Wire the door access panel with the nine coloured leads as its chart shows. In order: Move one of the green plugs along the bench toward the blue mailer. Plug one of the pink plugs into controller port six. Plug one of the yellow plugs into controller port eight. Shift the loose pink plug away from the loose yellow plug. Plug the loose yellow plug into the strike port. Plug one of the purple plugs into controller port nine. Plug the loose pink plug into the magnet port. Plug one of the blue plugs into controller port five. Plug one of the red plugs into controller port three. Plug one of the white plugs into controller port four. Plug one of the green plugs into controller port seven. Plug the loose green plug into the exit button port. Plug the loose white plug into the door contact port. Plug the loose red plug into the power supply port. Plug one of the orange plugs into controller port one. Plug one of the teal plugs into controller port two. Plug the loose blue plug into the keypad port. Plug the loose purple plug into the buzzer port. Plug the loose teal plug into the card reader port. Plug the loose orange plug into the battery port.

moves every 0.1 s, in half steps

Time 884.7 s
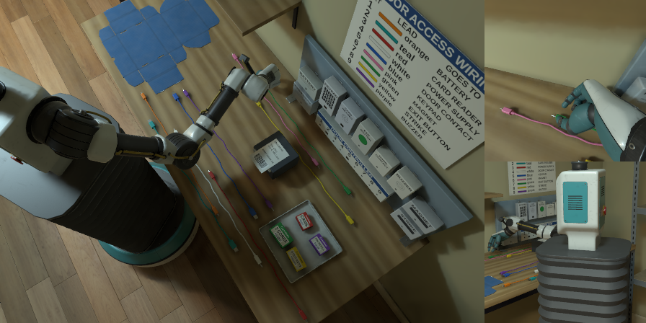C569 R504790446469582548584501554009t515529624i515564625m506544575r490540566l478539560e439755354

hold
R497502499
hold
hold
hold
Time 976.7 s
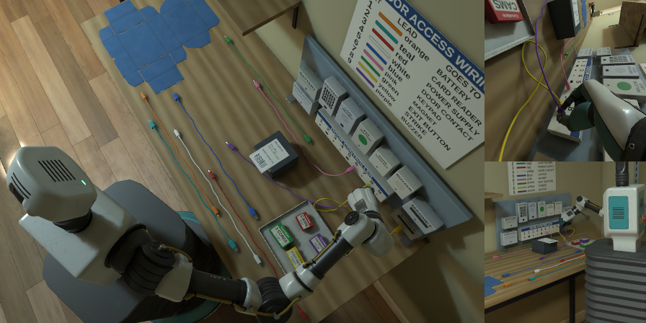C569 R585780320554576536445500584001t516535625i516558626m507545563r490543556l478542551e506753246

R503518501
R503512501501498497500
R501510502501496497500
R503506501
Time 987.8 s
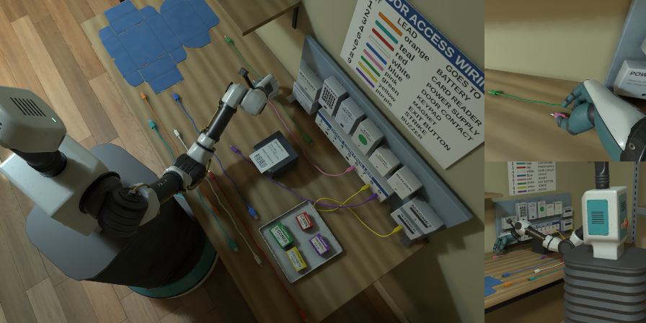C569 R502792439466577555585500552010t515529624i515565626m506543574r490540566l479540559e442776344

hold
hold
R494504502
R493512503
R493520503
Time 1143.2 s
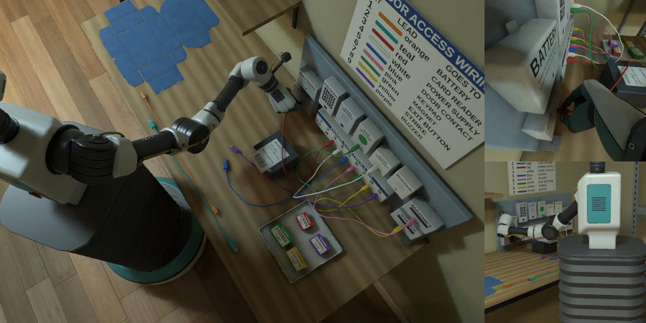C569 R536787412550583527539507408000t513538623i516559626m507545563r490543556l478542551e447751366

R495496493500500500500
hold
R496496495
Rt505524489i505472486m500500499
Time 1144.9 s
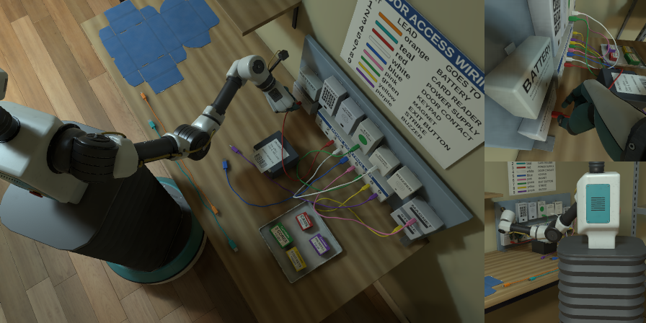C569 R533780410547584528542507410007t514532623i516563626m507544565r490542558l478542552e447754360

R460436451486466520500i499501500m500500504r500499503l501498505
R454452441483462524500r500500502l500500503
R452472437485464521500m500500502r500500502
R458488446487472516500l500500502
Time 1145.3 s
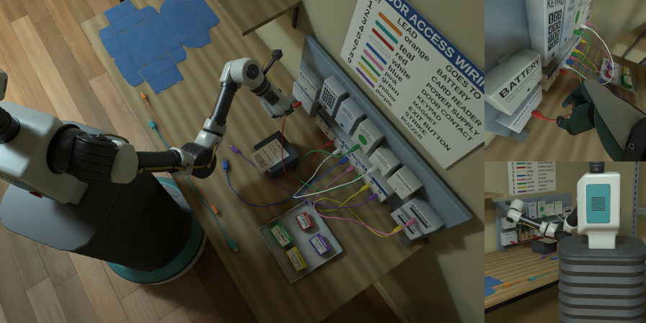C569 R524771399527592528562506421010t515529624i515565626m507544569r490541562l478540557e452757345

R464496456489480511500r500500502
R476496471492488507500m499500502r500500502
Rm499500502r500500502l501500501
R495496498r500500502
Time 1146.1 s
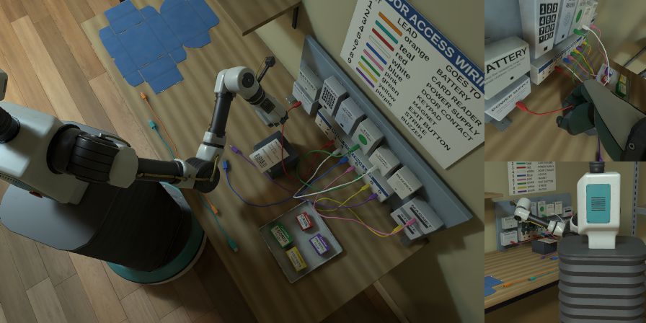C569 R518770393520595525569505428010t515529624i515565626m506544574r490540566l479539560e454758336

B501502495
B503508481
B506515463
B507519452
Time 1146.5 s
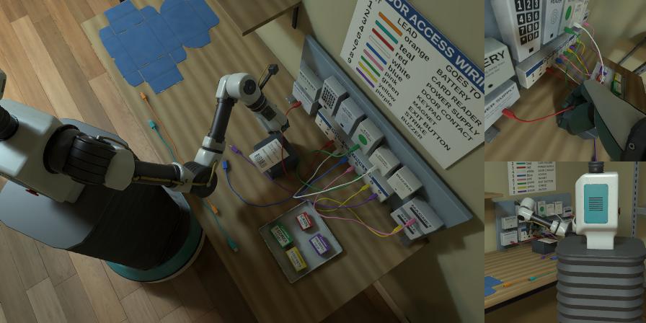C569 R519771383521595524563505423010t515529624i515564626m506544574r490540566l478539560e452758333

B507518454
B505513468
R505500496 B502506485
hold
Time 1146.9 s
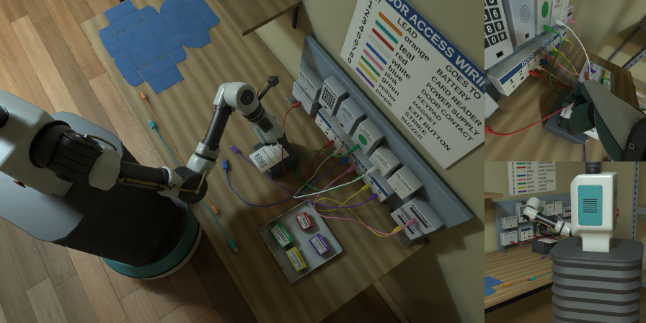C569 R518770374523595522557505418010t515529624i515564626m506544574r490540566l478539560e447758327

hold
hold
hold
hold
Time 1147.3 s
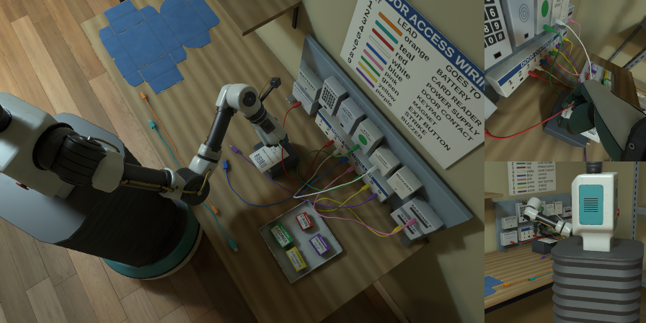C569 R519771374523595522557505418010t515529624i515564626m506544574r490540566l478539560e447758327

hold
hold
hold
hold
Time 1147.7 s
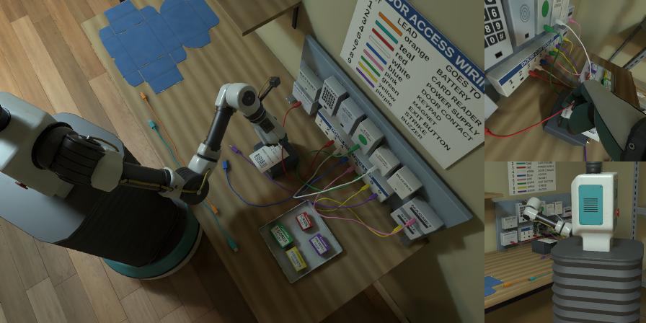C569 R519771374523595522557505418010t515529624i515564626m506544574r490540566l478539560e447758327

R488498492497492499500
R478500483495482498500
R470500473490472497500
R464500467486464497500
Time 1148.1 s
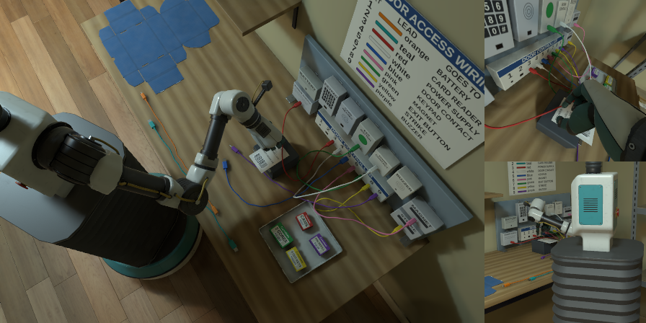C569 R515771370522595520568500427010t515529624i515564626m506544574r490540566l478539560e446758319

R454498464480456497500
R444498461473450496500
R438496462464448497500
R436498462461452498500
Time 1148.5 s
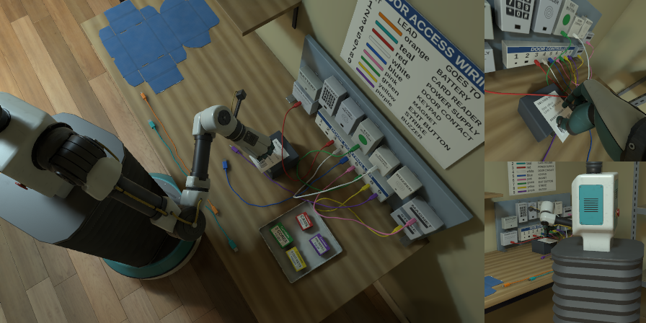C569 R504771361519598507588486456010t515529624i515564626m506544574r490540566l478539560e446753299

R434498463458454497500
R434498463457456495500
R434498461455458496500
R433500459454460496500
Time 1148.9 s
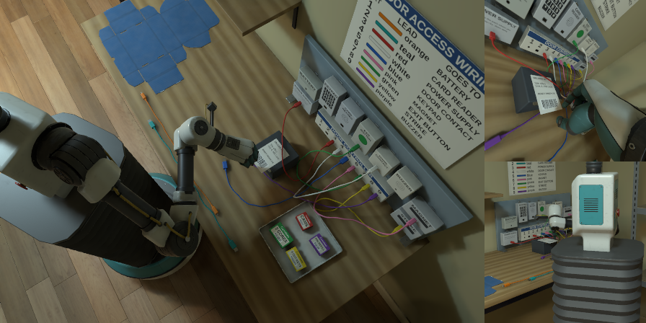C569 R491771352524596484596474490010t515529624i515564626m506544574r490540566l478539560e442750286

R434502451449466496500
R435502442447470495500
R435506433443478496500
R436512424440484500500
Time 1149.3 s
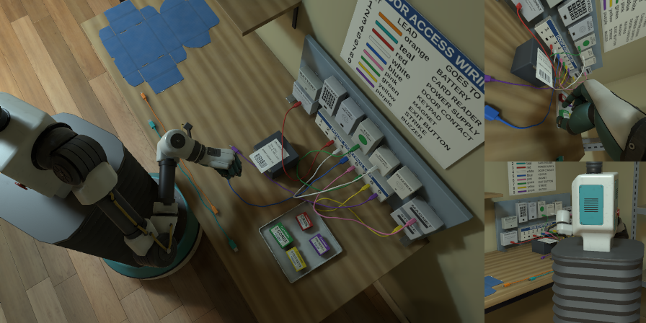C569 R478772338532583455595473519010t515529624i515564626m506544574r490540566l478539560e425757280

R436526417441484503500
R437540419445480508500
R439556436461474515500
R447562458478470521500
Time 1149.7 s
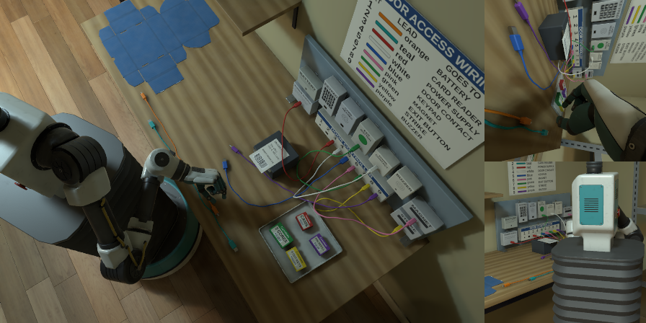C569 R466780322536568436591489540010t515529624i515564626m506544574r490540566l478539560e404756270

R461558476493472520500
R474550489498478516500
R486536497500484511500
R492524501501488508500
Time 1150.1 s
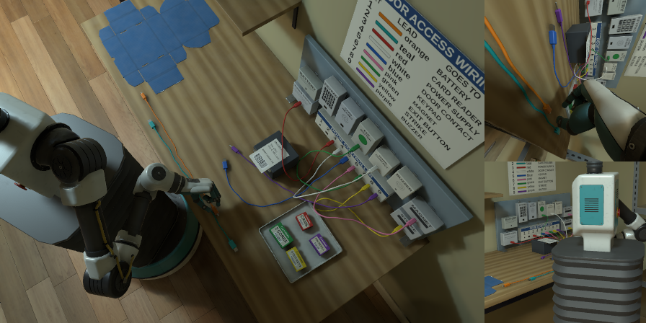C569 R462790319538570440585499553010t515529624i515564626m506544574r490540566l478539560e398748261

hold
R497502503
hold
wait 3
R500498506
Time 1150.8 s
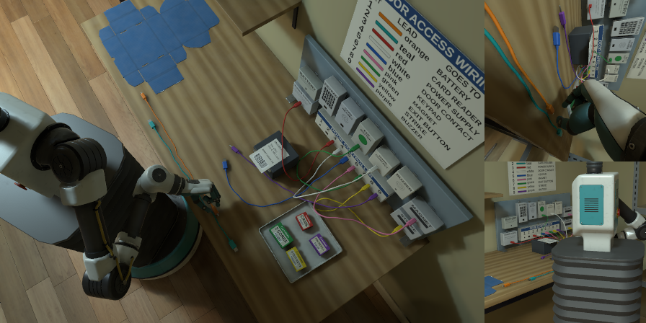C569 R462791319538571441584500555010t515529624i515564626m506544574r490540566l478539560e398746260

R501498508
hold
hold
hold
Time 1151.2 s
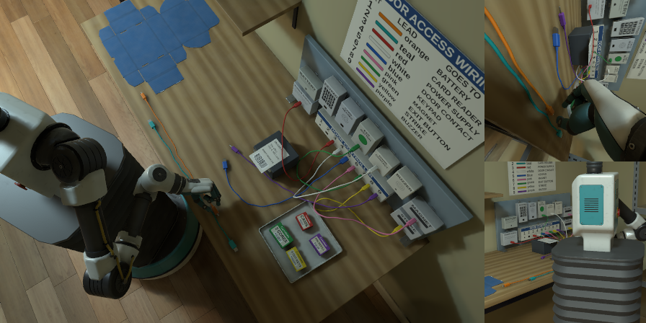C569 R462791320538571441584500555010t515529624i515564626m506544574r490540566l478539560e398747260

R492508518t500501500
R484516532
R480522538
R483522534499500498500
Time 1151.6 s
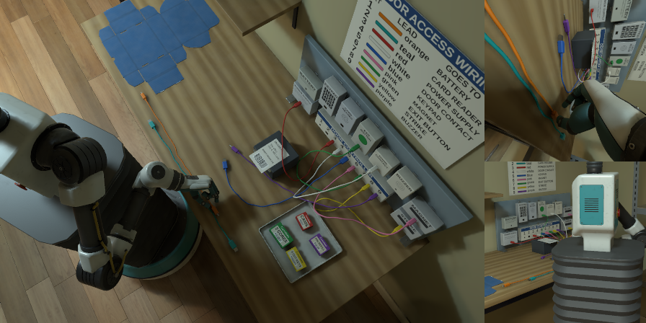C569 R460794324538571441584500554009t515530624i515564626m506544574r490540566l478539560e387756268

R490522523
R494520513
R499512503
R500506500
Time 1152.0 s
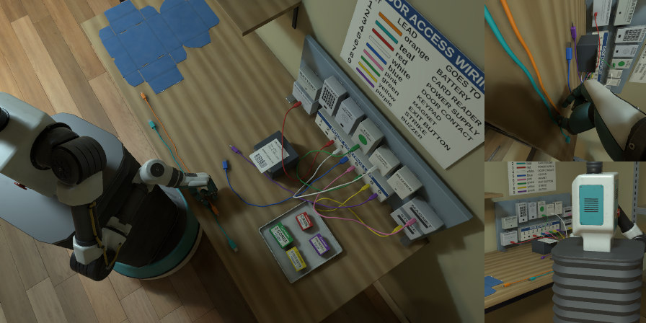C569 R458798327539570441584500554009t515530624i515564626m506544574r490540566l478539560e381759273

R502500495
R503500490
R505498485
R507498484
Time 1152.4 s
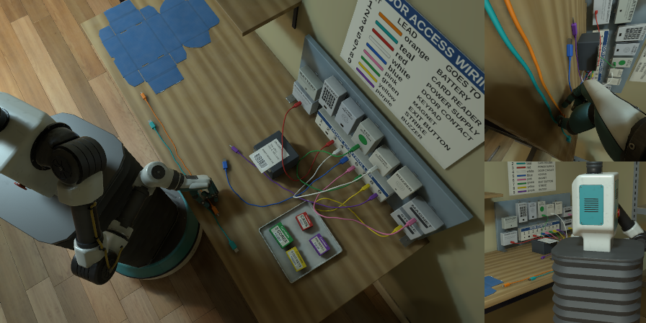C569 R459799325539570441584500555009t515530624i515564626m506544574r490540566l478539560e384757270

R507498484i500499499
R507498484
R504498483i500499500
R505500485
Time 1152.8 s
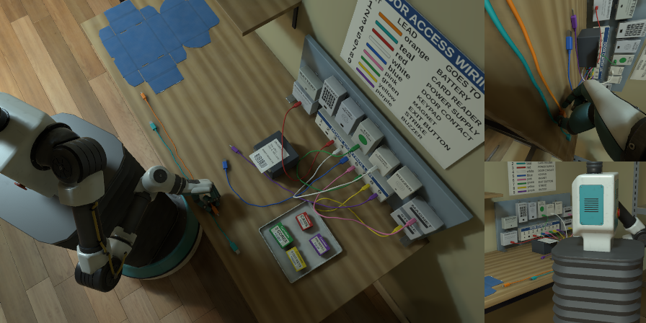C569 R461799321539571441584500555008t515530624i515563625m506544574r490540566l478539560e390752265

R503500490
hold
hold
Rt501504501i501494500
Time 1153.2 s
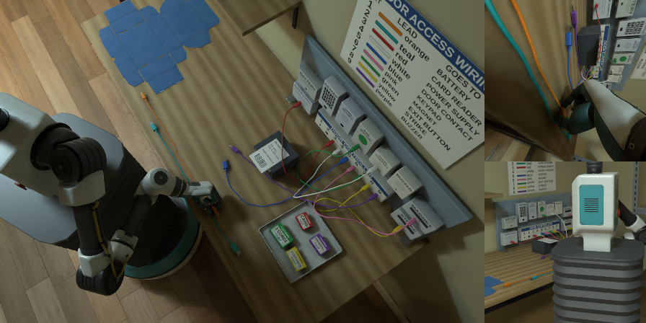C569 R461799320539571441584499555008t515530624i515564626m506544574r490540566l478539560e392751263

Rt501504500
Rt501505500i501493500
Rt500506499i501492499
R499500503i501492499
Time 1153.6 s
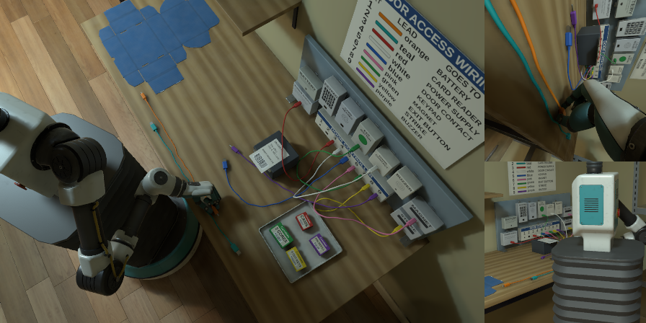C569 R461799320539570441584499555003t515534625i515560627m506544574r490540566l478539560e392751263

Rt500504499i501492498
Rt501510497i502486495m500500498r500500498l501501498
Rt502517494i503481492m500500497r500500497
Rt502518493m500500497l501500497
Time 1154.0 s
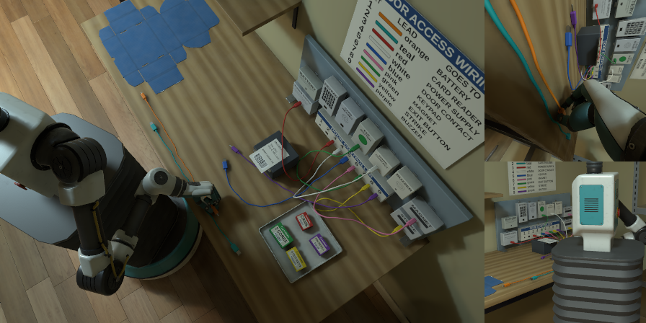C569 R461799320539570441584499555001t515535625i516558626m506544572r490541564l479540558e392751263

Rt503519493i504480492m500500497r500500497l501500497
Rt502518494m500500497r500500497
Rm500500497l500500498
Rm500500497r500500497l500500498
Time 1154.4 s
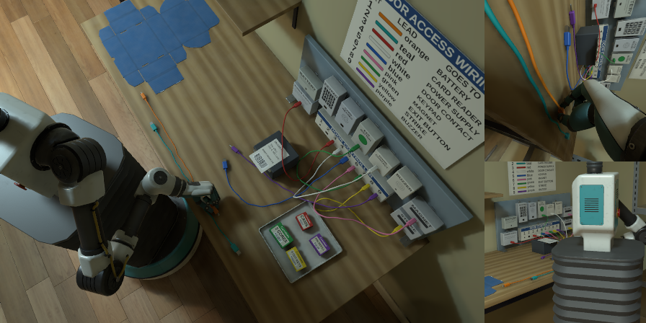C569 R461798320540570441584499555000t514536624i520558626m506544569r490540561l479540555e392751263

hold
Rt505517494m500500497r500501497l500501498
hold
Rt506517494m500500497l500501498
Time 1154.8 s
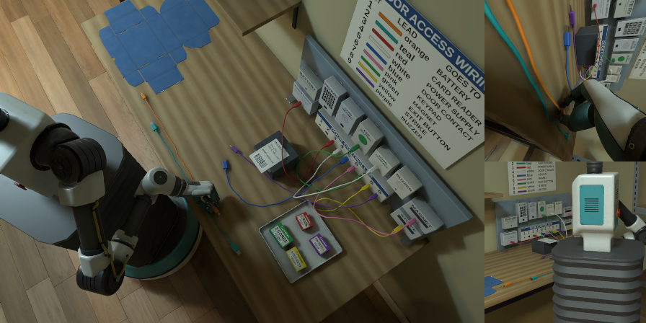C569 R461798320540570441584498555000t513536624i520557626m506544565r491541558l479540553e392751263

R496506501t503510497i499488496m500500499l500500499
R496502501t500501500i500499500m500500501r500499501l500499501
R498500501499496503500t499498500i500502500m500500502
R502500499499490503500t499497500i501504500
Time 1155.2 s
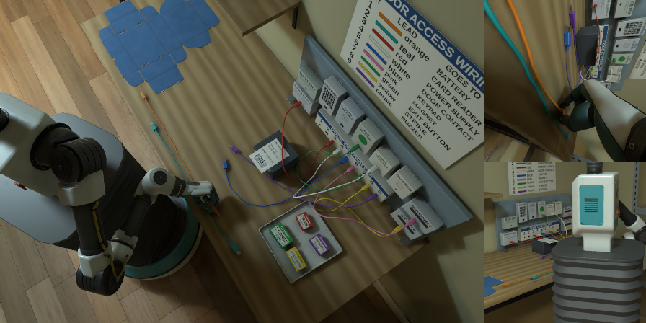C569 R461798320540570441583499555002t513534625i519558627m506544565r491540558l478540553e392750262

R502504499501488502500t500494499i500508499m500500503r500500502l500500502
R500506500t501494499i498509499m500500505r500500502l501499502
Rt502495500i498510500m500500506r499501504l501499503
Rt502499501i496510501m500500505r499500504
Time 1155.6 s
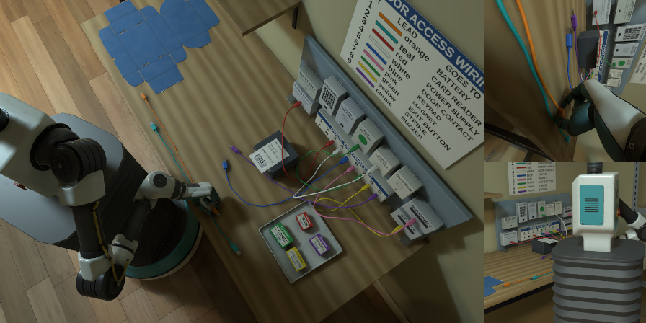C569 R461798319542571443580499559010t514528624i518562624m506544570r491540561l479539555e394747260

Ri495508501r500500504l500500502
Rt501506500i497501501m500500502r500500504l500500503
Rt502507500i500496500
Rt502508500i501495500m500500501
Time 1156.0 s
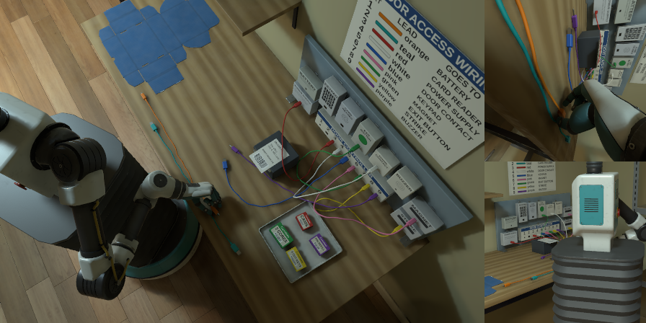C569 R461799319542571443581500559011t513529625i515567626m506544573r490540566l479538559e394747260

Rt502507500i501494500
Rt502507499i500495500
Rt502508499i500495500
Rt502508499i500494500
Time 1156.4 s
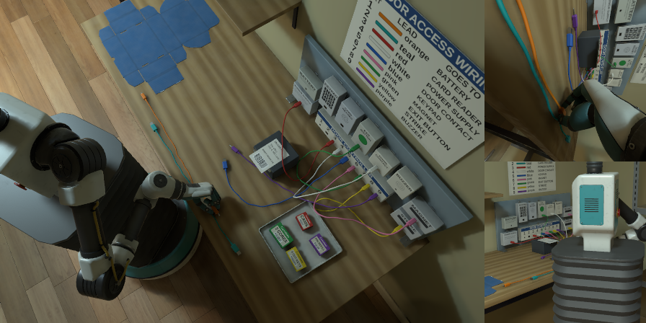C569 R461799319542571443581500559003t513534625i515562626m506544574r490541566l479539559e394747260

R500500504i501494500
Rt503508498i501493498r500500499
Rt503515495i502485495m500500497r500500497l500501498
Rt504522492i504479492l501500497
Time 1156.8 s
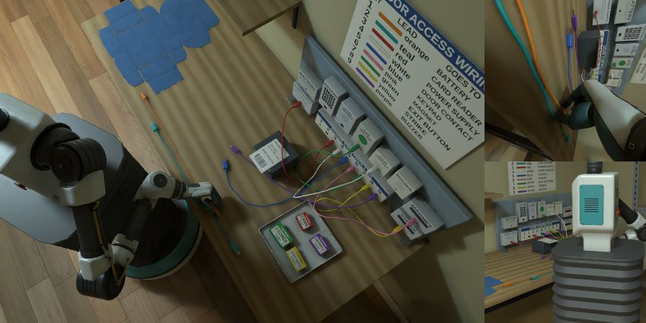C569 R462799319542571443580500559000t513536625i515560626m506544574r490541565l479539559e394747260

Rm500500497r500500497l501501497
Rm500500497r500500497l501501497
Rm500500497r500500497
Rm500500497r500500497l500500498
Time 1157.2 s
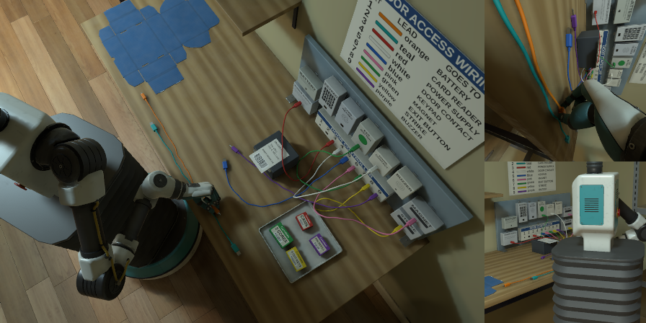C569 R462798319543571443580499559000t513538625i517559626m506544569r490541561l479540555e394747260

Rm500500497r500500497l500500498
hold
R499500503t505523492i503477491m500500497r500501497l500501498
R500486504t506530487i504471486m500500497
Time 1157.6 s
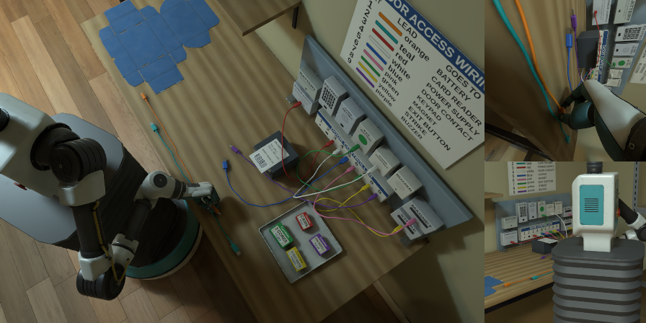C569 R462798319542571443581499559000t512538625i515559626m506544566r490541558l479540552e394747260

R502466510498500501500t506531486i505470485
R507444529498498501500t505525490i505476490m500501498r500501499l500501499
R513432551500496500500t504516494i502484494m500501498l500501499
R523430577500492500500r499501499
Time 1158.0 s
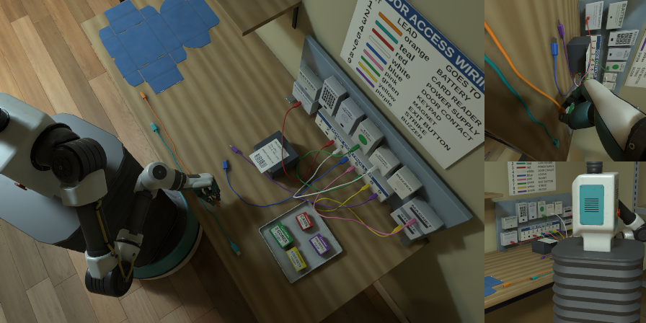C569 R464788326543571444579500561000t512537625i516559626m507545563r490542557l478542551e399749262

R533432601500486500500r499501499
R542442615498482501500
R550448618499478498500
R555456616499474498500t503519494i503483494
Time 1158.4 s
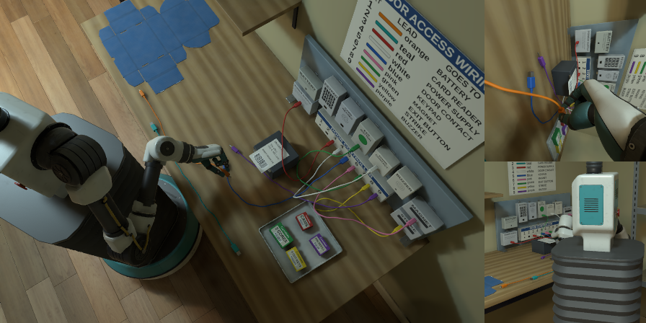C569 R473777348550570450571500571000t513537625i516559626m507545563r490543556l478542551e403766284

R561460614500470500500
R570466608500470500500t504521492i504480492
R576470603500468500500t504524491i504477491
R587476597502466499500t505526489i504474489
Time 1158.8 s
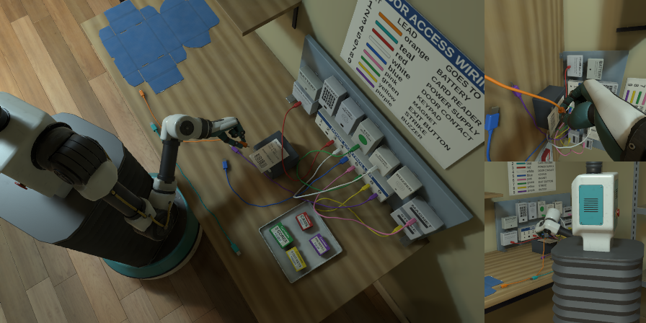C569 R488770370559570461554501584000t511538625i518559626m507545562r490543556l478542551e418771303

R596480587502462499500t506528488i503472487
R605486571500456500500t508530486i505469485
R611492556500452500500
R610498535502448499500i506470485
